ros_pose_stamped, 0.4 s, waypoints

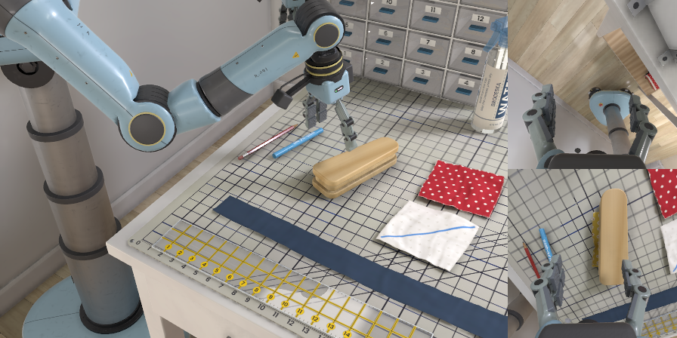R 553 -301 83, 17 6 -98, 35 -94 0, 86. L 615 241 30, 0 0 -100, 0 -100 0, 104. Camera 265 -1106 665, 13 78 -61, 98 -20 -4
right_pose: {position: {x: 0.5527, y: -0.3008, z: 0.0826}, orientation: {x: -0.980, y: -0.176, z: -0.088, w: 0.016}}
right_gripper: {position: 0.0864}
left_pose: {position: {x: 0.6151, y: 0.2413, z: 0.0305}, orientation: {x: -1.000, y: 0.000, z: 0.001, w: 0.000}}
left_gripper: {position: 0.1040}

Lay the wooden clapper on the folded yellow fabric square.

right_pose: {position: {x: 0.5462, y: -0.2982, z: 0.1001}, orientation: {x: -0.979, y: -0.176, z: -0.105, w: 0.019}}
left_pose: {position: {x: 0.6151, y: 0.2413, z: 0.0303}, orientation: {x: -1.000, y: 0.000, z: 0.000, w: 0.000}}
